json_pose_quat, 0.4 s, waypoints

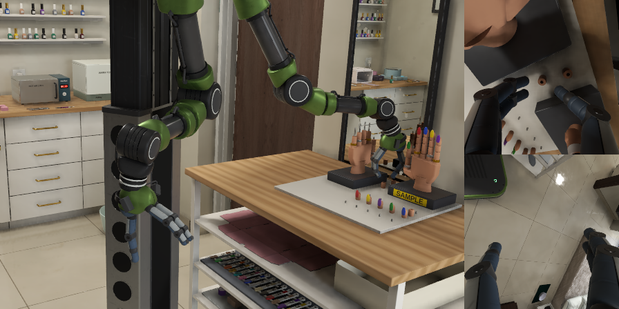R 142 -371 102, 50 0 -87, 87 0 50, 126, tips 0 -75 146, 12 74 147, -12 74 147. L 506 589 65, -10 -6 -99, 88 46 -11, 40, tips 0 29 145, 12 -28 147, -12 -28 146. Base. Camera 708 -1375 637, -36 89 -27, 92 38 4
{"right": {"position": [0.142, -0.371, 0.102], "rotation": [0.184, 0.683, 0.683, 0.183], "gripper": 0.126, "thumb": [0.000, -0.075, 0.146], "index": [0.012, 0.074, 0.147], "middle": [-0.012, 0.074, 0.147]}, "left": {"position": [0.506, 0.589, 0.065], "rotation": [0.028, -0.518, -0.854, 0.050], "gripper": 0.040, "thumb": [0.000, 0.029, 0.145], "index": [0.012, -0.028, 0.147], "middle": [-0.012, -0.028, 0.146]}, "base": [0.000, 0.000, 0.000]}

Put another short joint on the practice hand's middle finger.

{"left": {"position": [0.506, 0.588, 0.035], "rotation": [0.031, -0.518, -0.854, 0.048], "gripper": 0.025, "thumb": [0.000, 0.022, 0.145], "index": [0.012, -0.019, 0.147], "middle": [-0.012, -0.019, 0.146]}}
